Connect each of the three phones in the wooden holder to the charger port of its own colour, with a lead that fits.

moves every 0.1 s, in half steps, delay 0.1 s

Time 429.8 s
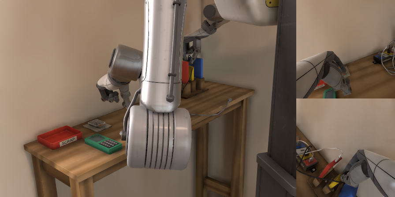C519 R536584599492600504411491545000t517542634i517562636m507547573r489545565e620527521 L473592493515591538572516433010t517468622i518430624m507453580r489457571e499566371

R502504498t500505498i501494498m500501500r500501500
R502502498t500500499i500501500m500500501r500500501
R502498498t500499500r500499501
R500492498i500501500
R500486498t500499500
R498478500
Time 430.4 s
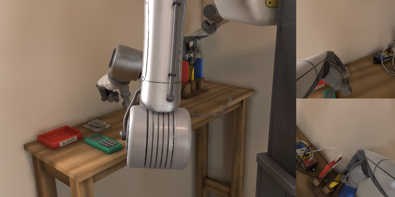C519 R536584599492600503411491545000t517540634i517563636m507547573r489544565e620527521 L473592493515591538572516433010t517468622i518430624m507453580r489457571e499566371

R498478500t500498500i500502500
R500482498
R502490498t500499500
Rm500500501
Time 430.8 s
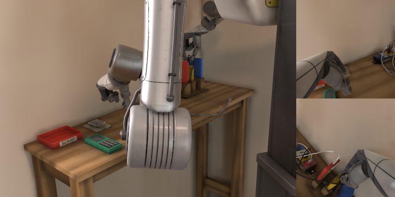C519 R536580599492600504411491545001t517538634i517565636m507547573r489544565e621526522 L473592493515591538572516433010t517468622i518430624m507453580r489457571e499566371

Rt500499500m500500502r500499503
Ri500498500m499500507r500499506
Rt500503501i500495500
Rt500503499i500494498m500500504
